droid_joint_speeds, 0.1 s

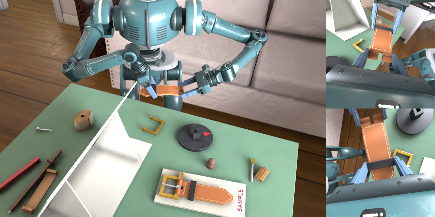R joints 67 20 -61 110 -99 93 -12, 381 32 141, -4 41 -91, 100 9 0, 73. L joints 24 73 -37 120 -48 49 -72, 369 158 129, 9 -92 -39, -100 -9 0, 63. Torso joints 430. Base. Camera 1421 81 979, -74 -1 -67, -1 100 0

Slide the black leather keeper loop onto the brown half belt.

[0.36, -0.66, -0.32, -0.54, -0.06, 0.34, 0.25, 0.37, 0.01, -0.01, 0.00, 0.00, -0.01, 0.00, 0.01, 0.45, 0.000, 0.000, 0.000, 0.00]
